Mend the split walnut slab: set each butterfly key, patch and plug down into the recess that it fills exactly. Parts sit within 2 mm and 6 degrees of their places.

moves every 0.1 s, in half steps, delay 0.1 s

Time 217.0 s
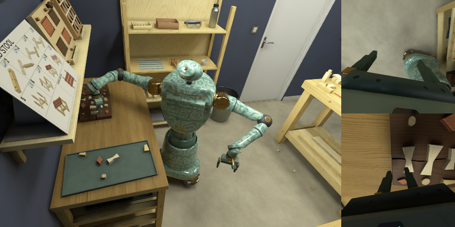C540 R389736524500600501447499585034e416695592 L621795457500600499403501526110e674711497

R547498403
R547498403500496500500
R544498403500494500500
R544498403498494499500
R547498403
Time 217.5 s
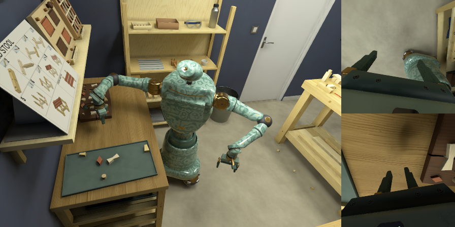C540 R402737497501600501442499582034e408694570 L621795457500600499403501526110e674711497

R546498405499496502500
R546498405499494502500
R546498405
R546498405497496500500
R546498405497494500500e523490406
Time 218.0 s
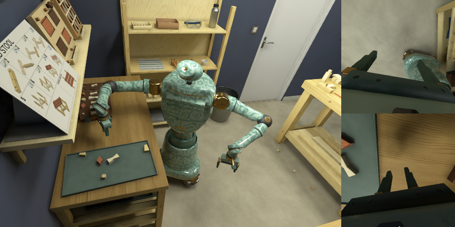C540 R415737470501600501439499579034e408693544 L621795457500600499403501526110e674711497

R546498405
R546498402499496502500
R544500406500494500500
R541504414498494499500
R533512425497496500500
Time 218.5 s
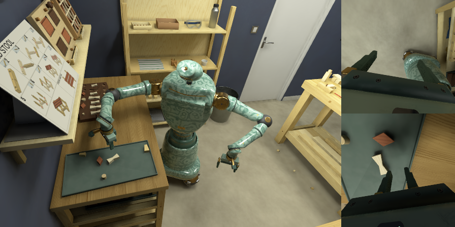C540 R428737444501600502435500576034e418691517 L621795457500600499403501526110e674711497

R523522446499496502500
R513526469499494502500
R503520487
R500512497497496500500
R499506502
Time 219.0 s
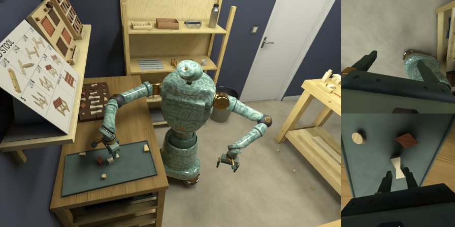C540 R433743434501600501432500574034e427694505 L621795457500600499403500526110e674711497

R499502502
hold
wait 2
R499510502
R499520502
R500524500
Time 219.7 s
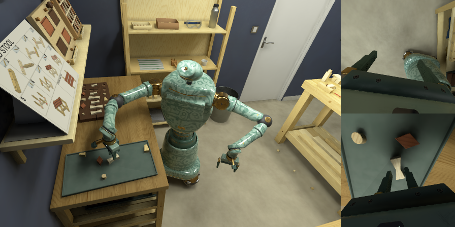C540 R433744434501600500432501573034e426696506 L621795457500600499403500526110e674711497

R500520500500502500500
R502514501
R500506503
hold
hold
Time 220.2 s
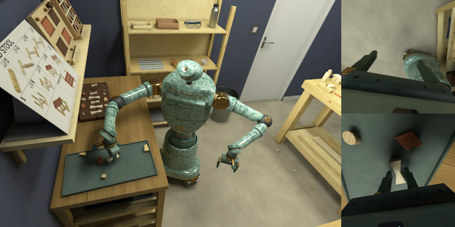C540 R433749434501600500432500574034e426698506 L621795457500600499403500526110e674711497

R500498500500500500466
hold
hold
hold
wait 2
R502482501
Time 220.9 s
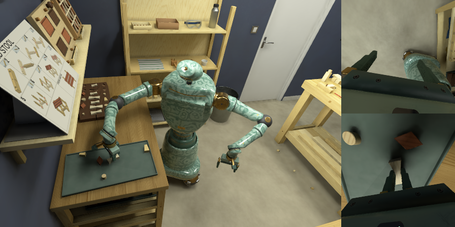C540 R433749434501600501432500574017e426698506 L621795457500600499403500526110e674711497

R500462503
R498444509
R491434519
R479440548500502500500
R464456578500506500500
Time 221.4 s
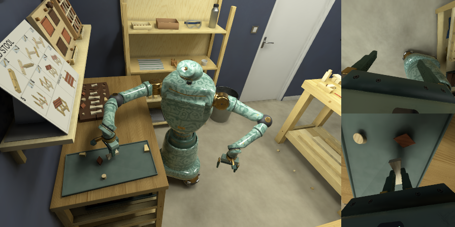C540 R432738435501600500432501573017e425693507 L621795457500600499403500526110e674711497

R456478594501508498500
R454492598501508498500
R457500598503506500500
R456500599503506500500
R456502599501508498500
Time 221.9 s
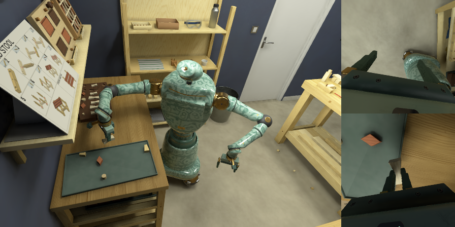C540 R421732459500600500437501577017e412691530 L621795457500600499403500526110e674711497

R455502601501508498500
R456500599501508498500
R456500599502506501500
R455502601502506501500
R454502598501508498500
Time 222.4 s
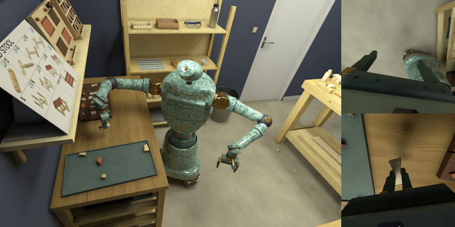C540 R408732486500600500442500582017e407692557 L621795457500600499403500526110e674711497

R454500598501508498500
R454500598500508500500
R457500598502506501500e520510581
R457500598503506500500e524516573
R456500597501508498500
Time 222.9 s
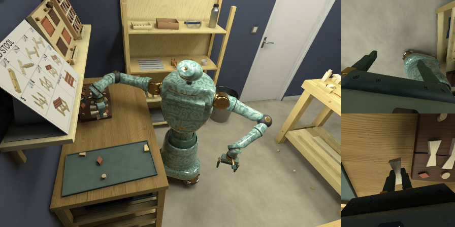C540 R396732513500600500448500585017e411694581 L621795457500600499403500526110e674711497

R456500597500508500500
R456500597502506501500
R454500598502506501500
R456500597500508500500
R454500598500508500500
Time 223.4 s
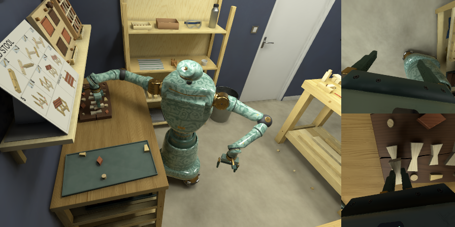C540 R384732539500600500454500589017e419698599 L621795457500600499403500526110e674711497

R456500597502508501500
R457500598502508501500
R456500599502506501500e520494526
R456500597502506501500e512494516
R456500597502508501500e511508509
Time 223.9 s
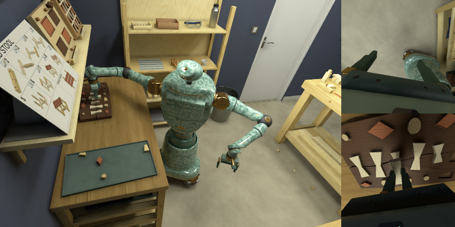C540 R371732566500600500460500592017e426699608 L621795457500600499403500526110e674711497

R456500597500508500500e503504503
R454500595500506500500e495494496
R456500594502506501500
R459504586503508503500
R463508576503508503500
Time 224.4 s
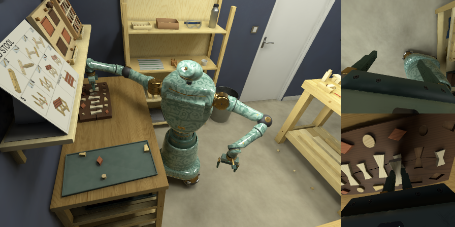C540 R359732592501600499466501594017e426698608 L621795457500600499403500526110e674711497

R473516556502508501500
R484524534502508501500
R491520513502506501500
R495510503
R497504500
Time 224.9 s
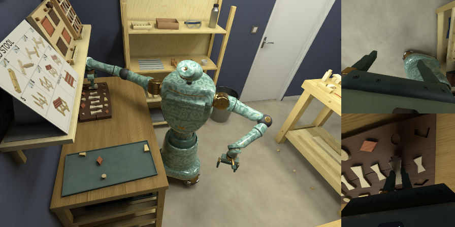C540 R353737606500600500473500596017e423700603 L621795457500600499403500526110e674711497

hold
hold
hold
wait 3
R500508500
R501514498500502503500
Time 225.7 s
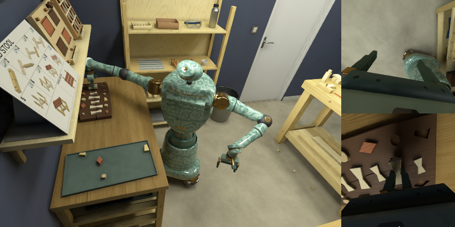C540 R352738606500600500473500596017e423700603 L621795457500600499403500526110e674711497

R500514500
R502512501500500500500
R502510501
R502510501
R500510500
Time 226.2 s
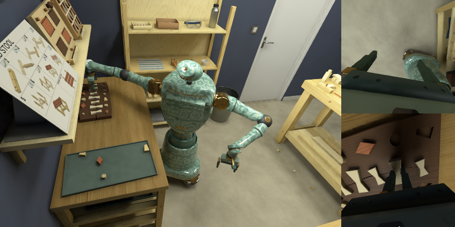C540 R353741606499600500474500596017e424702604 L621795457500600499403500526110e674711497

R500514500
R500520500
R500518500
R500512500
hold
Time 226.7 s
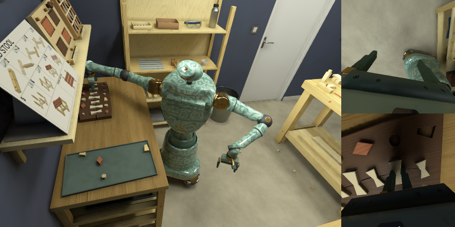C540 R353743606499600501474499597017e424703604 L621795457500600499403500526110e674711497

hold
hold
R502504501
R502500501498500499510
R503500500498500499508
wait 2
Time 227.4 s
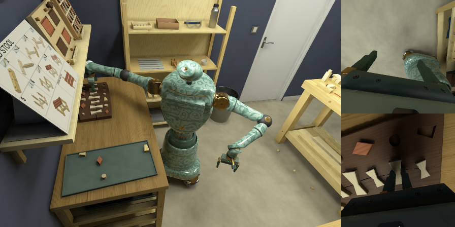C540 R353744606499600500474500597017e424703604 L621795457500600499403501526110e674711497

hold
hold
hold
hold
R501482498
R502466491500502500500
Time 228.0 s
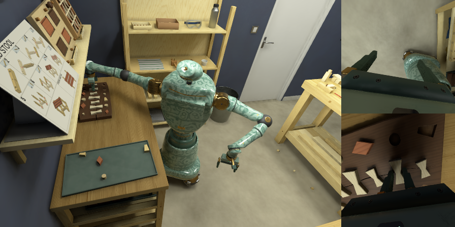C540 R353744606500600500474500597025e424703605 L621795457500600499403500526110e674711497

R511466469500508500500e503492505
R520476443500512500519
R527486420500514500500
R533494404500514500500
R537498397498516499500
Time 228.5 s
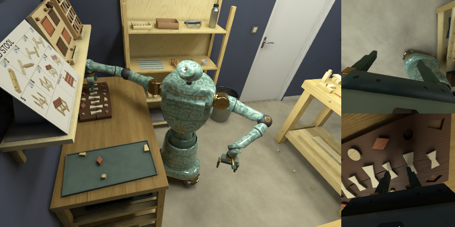C540 R357737594499600500481500598044e426701607 L621795457500600499403501526110e674711497

R537500397498516499500e500490500
R537500397498516499500
R535500398498514499500
R535500395498514499500
R537498394498516499500e475486468
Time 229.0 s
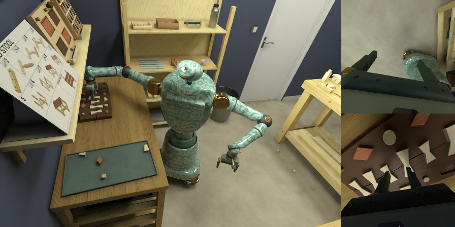C540 R366737567499600501495499600044e425697607 L621795457500600499403501526110e674711497

R535498398498516499500e473490464
R535498395498514499500e473490461
R535500398498514499500e470490452
R537500397498516499500e468494443
R534498400500516500500
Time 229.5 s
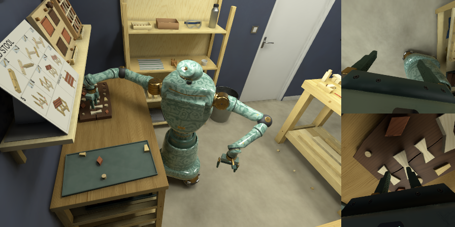C540 R376737538500600500510500600044e418693596 L621795457500600499403501526110e674711497

R534498397500514500500
R535498398497514500500
R535498398497516500500
R535498398500516500500
R534500400500514500500
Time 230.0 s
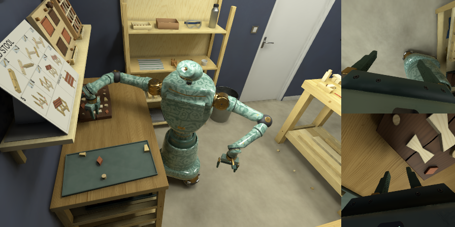C540 R386737510500600500524500597044e410693577 L621795457500600499403501526110e674711497

R534498397500514500500
R534498400500514500500e494500407
R535498398497514500500e501498408
R535496398497516500500
R537500400499516502500
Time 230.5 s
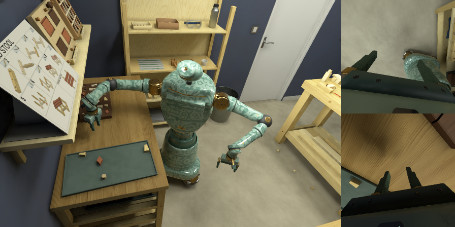C540 R396737482501600500537499593044e407695552 L621795457500600499403501526110e674711497

R534500400499514502500
R534498397499514502500
R534496400499514502500
R534498400499514502500
R534498400497516500500
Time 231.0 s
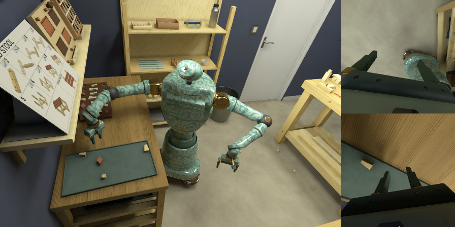C540 R406737454501600501550499586044e414695524 L621795457500600499403501526110e674711497

R530504407499516502500
R526512422499514502500
R516520445499514502500
R508526467499514502500
R502522486497510500500
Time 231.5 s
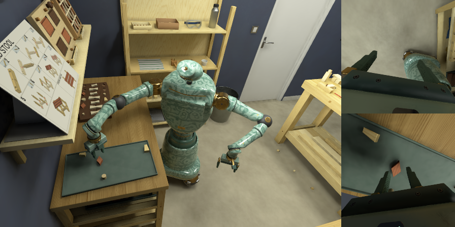C540 R414740431501600501562499578044e432693500 L621795457500600499403501526110e674711497

R500514497497506500500
hold
hold
R500498500500500500500
hold
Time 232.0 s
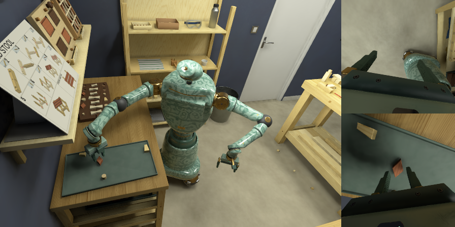C540 R414743429501600500566500575044e433695499 L621795457500600499403500526110e674711497

hold
hold
R499510502
R499520502
R500524500
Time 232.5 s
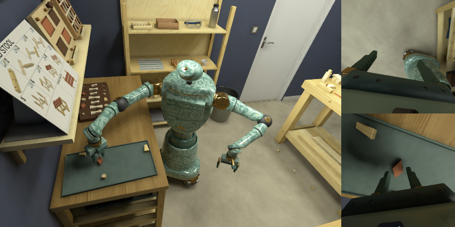C540 R414745429501600500566499575044e433695498 L621795457500600499403500526110e674711497

R500520500
R502514501
R502506501
hold
hold
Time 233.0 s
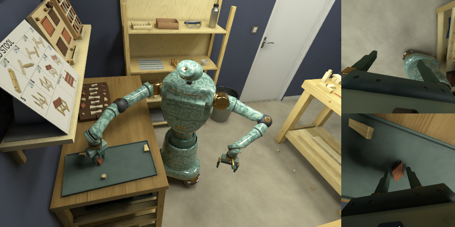C540 R414749429501600500567499575044e433698499 L621795457500600499403500526110e674711497

R500498500500500500460
R499500502500500500460
R499500502500500500462
hold
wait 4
R502482501
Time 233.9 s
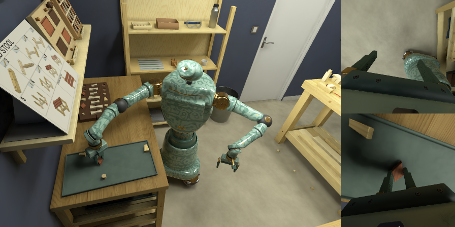C540 R414749429501600500567499575028e433698499 L621795457500600499403500526110e674711497

R500462503
R499442510
R497434521
R489440549e451474550
R482456582501498498500e428484583
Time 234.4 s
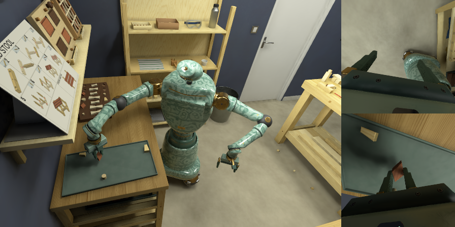C540 R414738431501600500567500575028e431693501 L621795457500600499403500526110e674711497

R476478604e425498602
R476494607501498498500e437504606
R476502609501496498500
R478502608
R476500609
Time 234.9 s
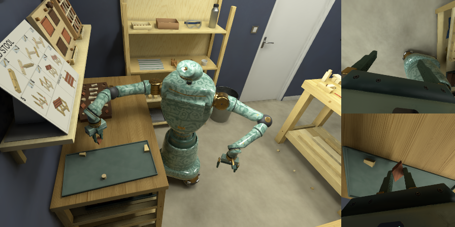C540 R408732456500600499565501576028e413692528 L621795457500600499403500526110e674711497

R475500608501498498500
R475502608
R476502607503498500500
R478502608503498500500
R476500609501496498500
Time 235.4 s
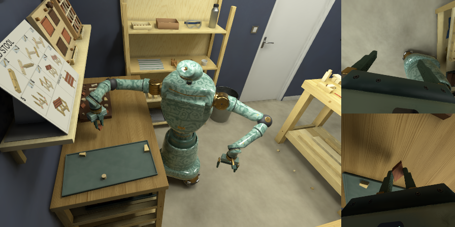C540 R401732485500600499564500577028e407693556 L621795457500600499403500526110e674711497

R476500607
R475502605
R475502608501498498500
R475500608e532506589
R476500607502498501500e535510581
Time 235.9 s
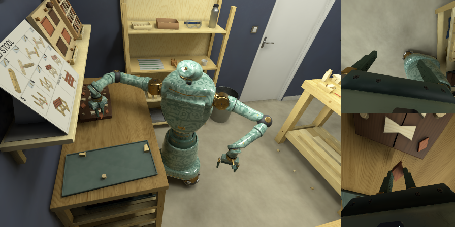C540 R394732515501600500562500579028e412693583 L621795457500600499403500526110e674711497

R476500607502498501500e539510577
R476500607501498498500e540510567
R475500608501498498500e544514565
R476500604502498501500e542514555
R477500602500498500500
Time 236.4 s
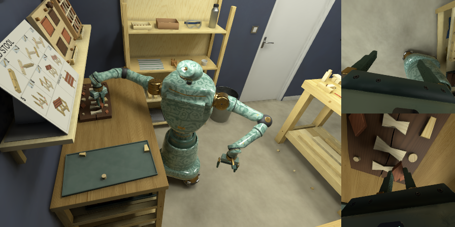C540 R387732544501600500560500580028e423697604 L621795457500600499403500526110e674711497

R478502605500498500500e545500549
R475500605502498501500e541502541
R475500605502498501500e538502533
R476500604e532496528
R476500604502498501500e530506523
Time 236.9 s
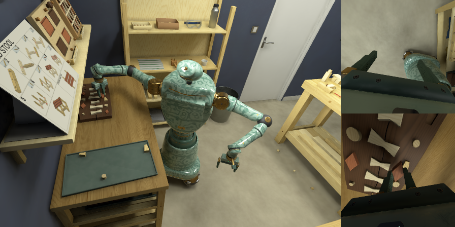C540 R381732573500600499559500581028e435698616 L621795457500600499403500526110e674711497

R476500607e521514516
R476500604500498500500e515508510
R476500604e508500507
R476500607502498501500
R476500604
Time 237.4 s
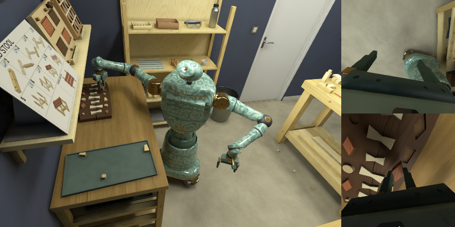C540 R374732601501600499557501582028e440700620 L621795457500600499403500526110e674711497

R477506597502498501500e491502492
R479510582
R484516561503498503500
R491524535503496503500
R494520516
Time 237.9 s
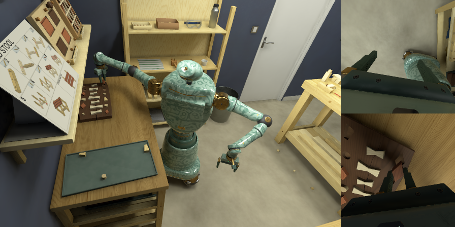C540 R369734625500600499555501583028e437701618 L621795457500600499403500526110e674711497

R496512505
R497506500
R500500500500498500500
R500498500
R500500500500500500500
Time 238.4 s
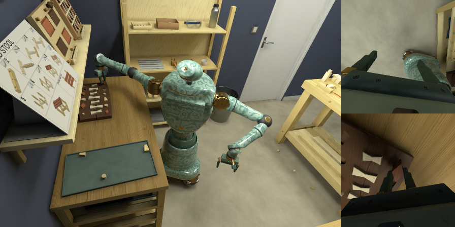C540 R368737628499600500554500584028e437704617 L621795457500600499403500526110e674711497

hold
hold
R500498500
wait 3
R500506500
R501514498
R500516500
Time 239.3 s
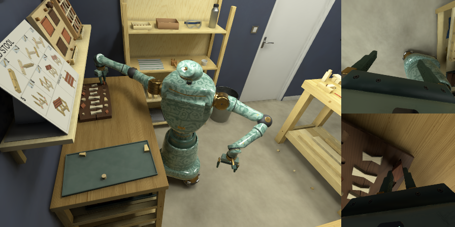C540 R368738628499600500554500584028e437704617 L621795457500600499403500526110e674711497

R500512500
R500510500
R500510500
R500510500
R500512500
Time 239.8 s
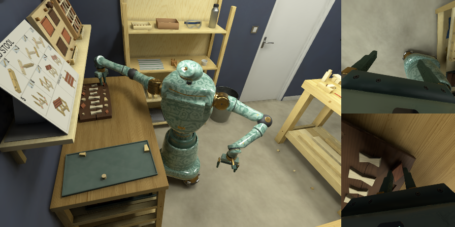C540 R368742627499600500554500584028e437707617 L621795457500600499403500526110e674711497

R500512500
R500512500
hold
hold
R502506501
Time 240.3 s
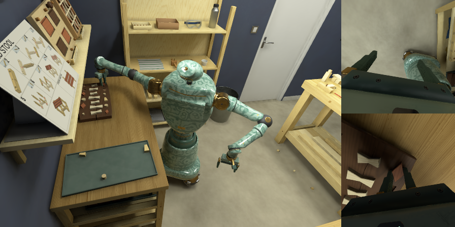C540 R368743627499600500554500584028e437708617 L621795457500600499403500526110e674711497

R502502501500500500510
R502500501500500500508
hold
hold
hold
hold
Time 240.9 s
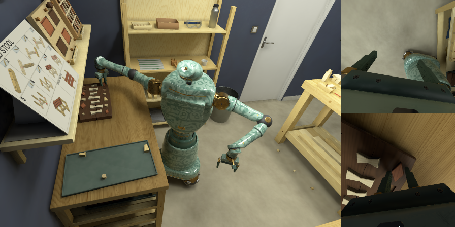C540 R368743627499600500554500584036e437708617 L621795457500600499403500526110e674711497

R501482498
R502466491
R506466468502492501500
R515476444502484504503
R523488419502480504500e522504517
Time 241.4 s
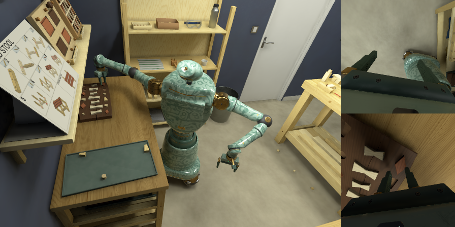C540 R369738623498600501550500586037e438704619 L621795457500600499403501526110e674711497

R526494403500478503500e521506513
R527498396500478503500e512502508
R527500396500480503500e503498503
R527500396500480503500e493496496
R525498398500480503500e490496494
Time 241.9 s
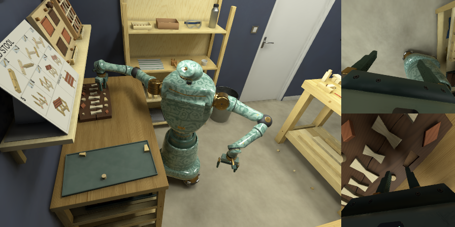C540 R376736596494600502533500595039e443705622 L621795457500600499403501526110e674711497

R527500396500478503500e479492487
R525500395500478503500e475492483
R525498395500480503500e469492478
R527498393497480503500e465494473
R527498396497478503500e462492467
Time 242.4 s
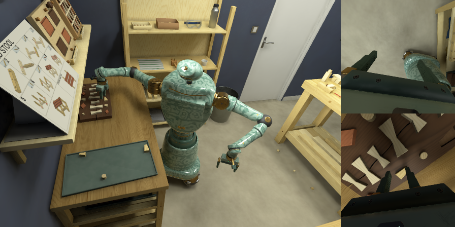C540 R383736568490600502514499599039e437703618 L621795457500600499403501526110e673711497

R525498398499478504500e458492460
R525498395499480504500e453488454
R527498396499480504500e452490448
R527498396499478504500e452490442
R525500398499480504500e455490439
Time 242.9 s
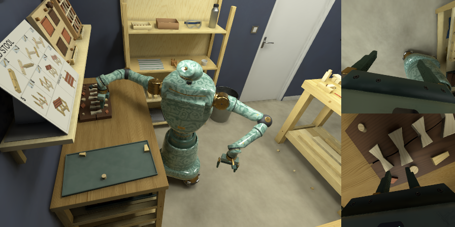C540 R391736540486599500494499600039e425700606 L621795457500600499403501526110e674711497

R527498396497480503500e454490428
R527498396497478503500
R525498398499478504500
R525498398499480504500
R527498396497480503500
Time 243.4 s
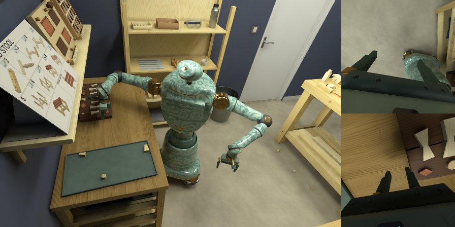C540 R398737511483599497474499597039e413697587 L621795457500600499403501526110e674711497

R527498396496480505500
R525496398496480505500
R527496396496478505500
R525498398496478505500
R525498398496480505500e502488406
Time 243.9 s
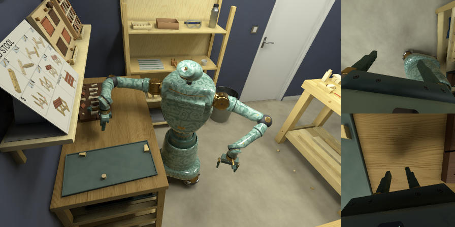C540 R405736482481598491456500590039e407693561 L621795457500600499403501526110e674711497

R525498398497480503500e509486404
R527496396496480505500
R525498398496480505500
R524496396496478505500
R524496396496478505500
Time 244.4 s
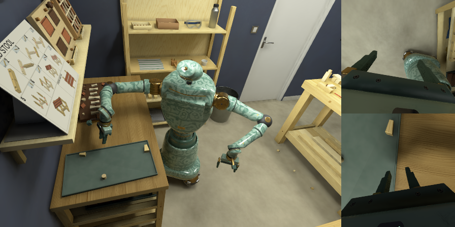C540 R413737454481597486439499580039e410691535 L621795457500600499403501526110e674711497

R527496396495480503500
R527498396495480503500
R525498398496478505500
R524496396495478503500
R524498399493480505500
